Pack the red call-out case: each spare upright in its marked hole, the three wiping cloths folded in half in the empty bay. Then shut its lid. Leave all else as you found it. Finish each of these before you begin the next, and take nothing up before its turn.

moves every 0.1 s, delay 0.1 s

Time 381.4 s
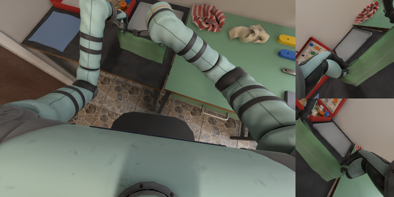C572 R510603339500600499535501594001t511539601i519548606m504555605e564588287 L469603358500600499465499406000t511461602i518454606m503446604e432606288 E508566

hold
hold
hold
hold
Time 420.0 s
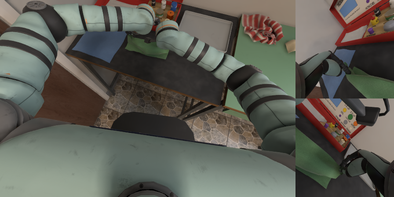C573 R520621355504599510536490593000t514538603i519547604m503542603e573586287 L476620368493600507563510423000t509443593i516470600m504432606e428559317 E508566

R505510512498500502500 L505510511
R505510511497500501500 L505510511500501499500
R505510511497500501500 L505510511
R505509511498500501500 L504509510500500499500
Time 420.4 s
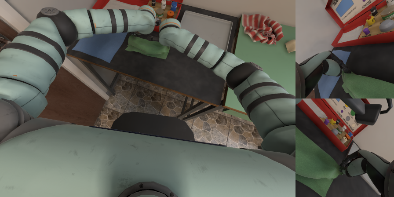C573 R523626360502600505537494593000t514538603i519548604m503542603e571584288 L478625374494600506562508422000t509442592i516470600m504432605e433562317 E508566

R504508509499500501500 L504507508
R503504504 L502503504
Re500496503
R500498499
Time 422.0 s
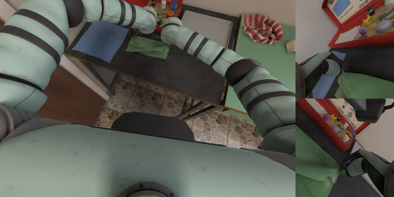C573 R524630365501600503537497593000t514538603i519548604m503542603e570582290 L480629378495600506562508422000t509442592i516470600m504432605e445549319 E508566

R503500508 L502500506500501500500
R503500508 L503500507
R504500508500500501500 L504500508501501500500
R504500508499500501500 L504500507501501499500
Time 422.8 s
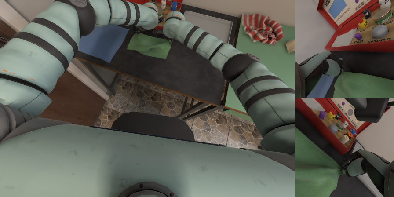C573 R527632373500600500537500593000t514538603i519548604m503542603e566579292 L483631385496600505560507420000t509442592i516470600m504432605e450554317 E508566

R501498501 L500498500
hold
hold
hold
hold
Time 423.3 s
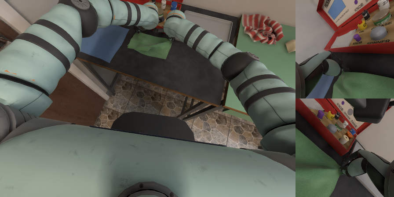C573 R528632374500600500537500593000t514538603i519548604m503542603e565578293 L483631386496600506559507420000t509442592i516470600m504432605e451555317 E508566

hold
L499498498
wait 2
Lt507499500i500502498m500508500
Lt503530511i501480505m500510500
Lt502535512i502473506m500505500
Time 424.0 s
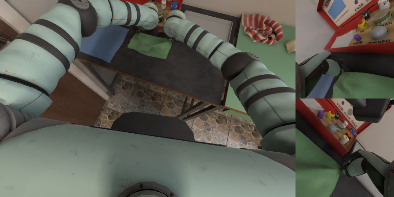C573 R528632374500600500537500593000t514538603i519548604m503542603e565578293 L483631386496600506559507420000t509443593i516470600m504434606e451555317 E508566

Lt501533509i501477505
Lt504522504i501482502
hold
Li500495500
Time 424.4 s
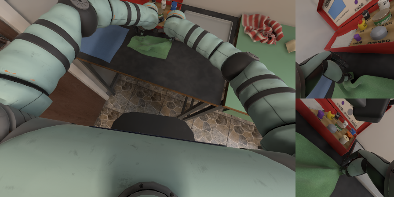C573 R528632374500600500537500593000t514538603i519548604m503542603e565578293 L483631386496600506559507420023t511478604i518444605m504439606e451555317 E508566

hold
hold
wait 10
L499497499
L499496499
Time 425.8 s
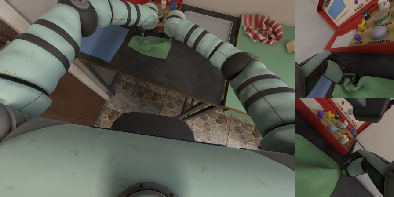C573 R528632374500600500537500593000t514538603i519548604m503542603e565578293 L483631386496600506559507420030t513482604i518440605m504439606e451555317 E508566

L500495498
L500494498
L500494498500501500500
L500494498499506500500e497494501
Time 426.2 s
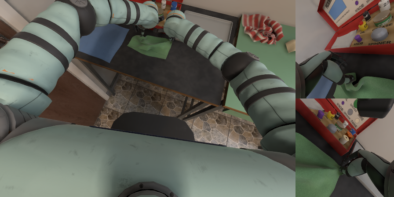C573 R528632374500600500537500593000t514538603i519548604m503542603e565578293 L483630386496600506559507420030t513482604i518440605m504439606e450554318 E508566

L500494499499511500500
L499493499499515500500
L499493499499517500500
L500493499499517499500
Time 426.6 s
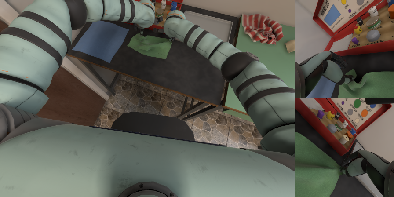C573 R528632374500600500537500593000t514538603i519548604m503542603e565578293 L483628386497600505543506410030t513482604i518440605m504439606e446550319 E508566

L500493499499518499500
L500493500499518500500
L500493500498518500500
L500493500498518499500
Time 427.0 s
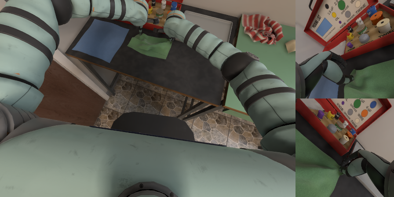C573 R528632374500600500537500593000t514538603i519548604m503542603e565578293 L483625387498600504517504402030t513482604i518440605m504439606e438547319 E508566

L500494500499517499500e490496500
L500494500499517500500
L500493501499517500500
L501494500499516499500
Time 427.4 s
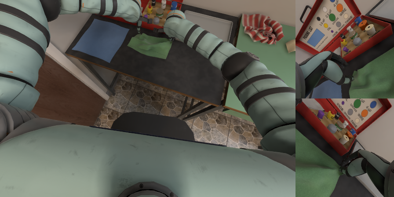C573 R528632374500600500537500593000t514538603i519548604m503542603e565578293 L484623387499600502490502401030t513482604i518440605m504439606e432544319 E508566

L500495500499514499500
L501495500499512500500
L501495500499510500500
L500496499499508500500
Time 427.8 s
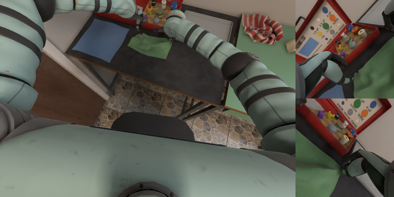C573 R528632374500600500537500593000t514538603i519548604m503542603e565578293 L484621388500600501470501405030t513482604i518440605m504439606e429544319 E508566

L500497499500505500500
hold
hold
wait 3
L501499497
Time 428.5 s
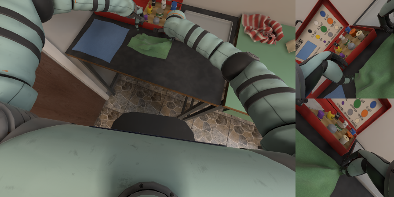C573 R528632374500600500537500593000t514538603i519548604m503542603e565578293 L484621388500600500464500407030t513482604i518440605m504439606e428544318 E508566

hold
hold
hold
L501498498e497514499
Le492527497
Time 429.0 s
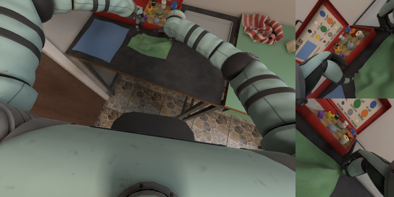C573 R528632374500600500537500593000t514538603i519548604m503542603e565578293 L484621388500600500464500407030t513482604i518440605m504439606e428544318 E508566

Le491532495
L499499499500501500500e494533494
Le498534493
Le501534492
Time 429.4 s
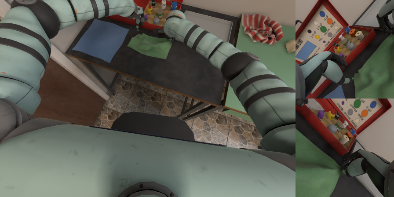C573 R528632374500600500537500593000t514538603i519548604m503542603e565578293 L484621388500600500463500407030t513482604i518440605m504439606e424557316 E508566

Le504533491
Le508533490
Le512532490
Le515530489
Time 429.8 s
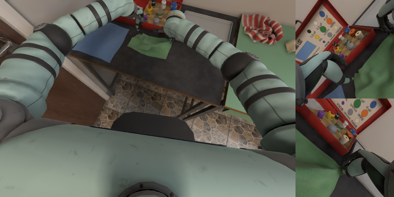C573 R528632374500600500537500593000t514538603i519548604m503542603e565578293 L484621388500600500463500407030t513482604i518440605m504439606e424571312 E508566

Le519528489
Le522526488
Le525523488
Le526518489
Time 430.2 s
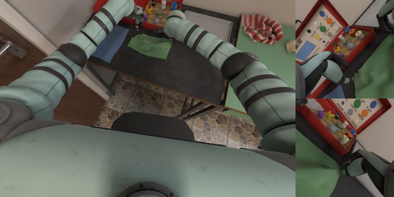C573 R528632374500600500537500593000t514538603i519548604m503542603e565578293 L484621388500600500463500407030t513482604i518440605m504439606e431584307 E508566

L501498499
hold
hold
L500500499t500501500i500499500m500499500
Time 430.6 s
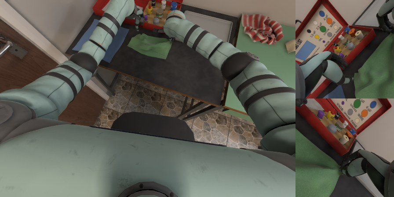C572 R528632374500600500537500593000t514538603i519548604m503542603e565578293 L484622388500600500463500407030t513482604i518440605m504439606e437589304 E508566

L500504500500499500500
L500508500
L500511501
L500512501
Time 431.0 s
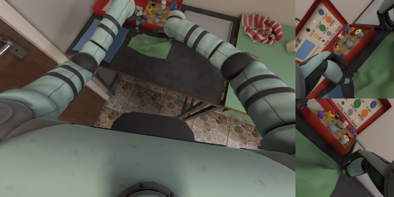C573 R528632374500600500537500593000t514538603i519548604m503542603e565578293 L484624388500600500464500407032t513483604i518439605m504438606e438589304 E508566

L500512500
L500512500
L501512499
L501509499
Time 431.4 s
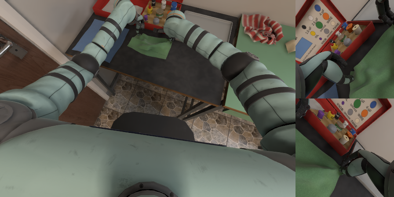C573 R528632374500600500537500593000t514538603i519548604m503542603e565578293 L484630389500600500464500407032t513483604i518439605m504438606e439590304 E508566

L500505499
L500502499
hold
L500498498
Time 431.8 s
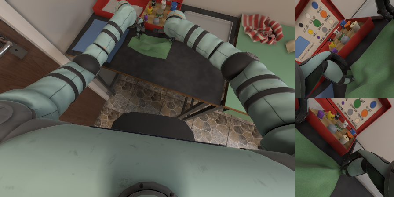C573 R528632374500600500537500593000t514538603i519548604m503542603e565578293 L484634390500600500464500407032t513483604i518439605m504438606e439590303 E508566

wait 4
L500499499
hold
hold
hold
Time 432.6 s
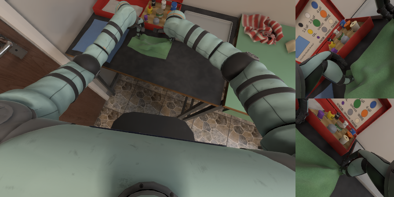C573 R528632374500600500537500593000t514538603i519548604m503542603e565578293 L484634390500600500464500407032t513483604i518439605m504438606e439590303 E508566

hold
L500499498
hold
L500500499
hold
L500499498
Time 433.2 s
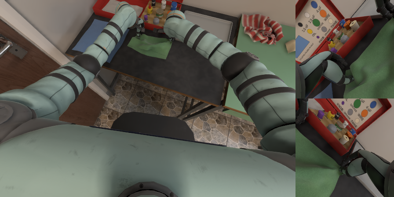C573 R528632374500600500537500593000t514538603i519548604m503542603e565578293 L484635390500600500464500407032t513483604i518439605m504438606e439590303 E508566

L500499498
L500500499
hold
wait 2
L498500500
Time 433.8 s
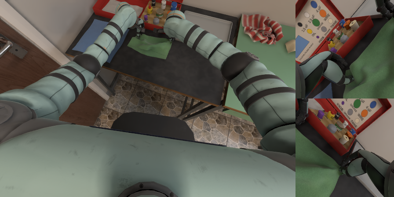C572 R528632374500600500537500593000t514538603i519548604m503542603e565578293 L484635390500600500464500407032t513483604i518439605m504438606e440590304 E508566

L496500502
L495500503
L495500503
L494500503t497498500
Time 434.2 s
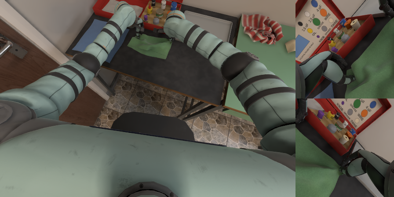C572 R528632374500600500537500593000t514538603i519548604m503542603e565578293 L483635391500600500464500407034t516484605i518439605m504438606e439589304 E508566

L494500503t496498500
L495501503t495498500
L495501502
L494501502
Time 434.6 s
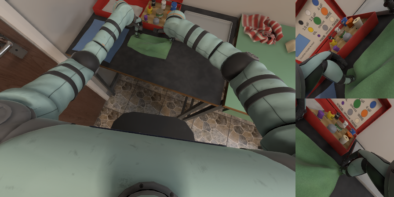C572 R528632374500600500537500593000t514538603i519548604m503542603e565578293 L481635393500600500464500407033t515484605i518439605m504438606e439588305 E508566

L494501503t495498499
L494501503
L494501503
L494500503t495499500
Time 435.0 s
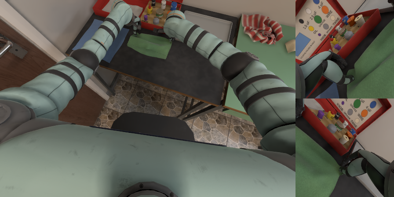C572 R528632374500600500537500593000t514538603i519548604m503542603e565578293 L479635394500600499464499407032t513482604i518439605m504438606e439587306 E508566

L495500502
hold
R500499499 Lm499498500
L498500500
hold
